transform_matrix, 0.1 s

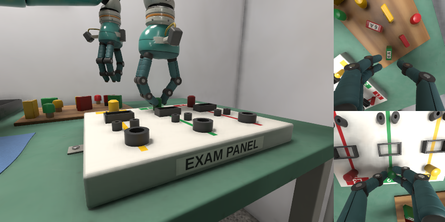R 518 128 58, 1 3 -100, -66 75 2, 8, tips 0 -11 145, 12 14 146, -12 14 146. L 619 304 108, 0 0 -100, 99 10 0, 32, tips 0 26 146, 12 -24 147, -12 -24 147. Base. Head 14 12. Camera 179 23 101, 95 24 -20, 25 -97 0
right matrix: -0.755 -0.656 0.012 0.518 -0.656 0.755 0.031 0.128 -0.030 0.015 -0.999 0.058; gripper: 0.008; thumb: 0.000 -0.011 0.145; index: 0.012 0.014 0.146; middle: -0.012 0.014 0.146
left matrix: -0.101 0.995 0.000 0.619 0.995 0.101 -0.001 0.304 -0.001 -0.001 -1.000 0.108; gripper: 0.032; thumb: 0.000 0.026 0.146; index: 0.012 -0.024 0.147; middle: -0.012 -0.024 0.147
base: 0.000 0.000 0.000
head: 0.249 0.202

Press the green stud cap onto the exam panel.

right matrix: -0.755 -0.656 0.015 0.517 -0.655 0.755 0.033 0.128 -0.033 0.015 -0.999 0.058; gripper: 0.000; thumb: 0.000 0.018 0.128; index: 0.012 -0.008 0.135; middle: -0.012 -0.009 0.135
left matrix: -0.101 0.995 0.000 0.618 0.995 0.101 -0.001 0.304 -0.001 0.000 -1.000 0.108; gripper: 0.033
head: 0.247 0.202
